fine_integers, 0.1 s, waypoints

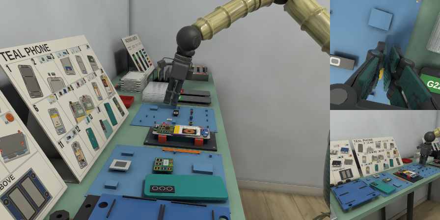R 725 -18 35, 20 8 -98, 35 -94 0, 8. Camera 309 859 338, 42 -84 -34, -89 -46 4
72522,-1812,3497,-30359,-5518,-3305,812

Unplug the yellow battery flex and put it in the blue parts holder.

72402,-1791,3074,-30360,-5699,-3211,18
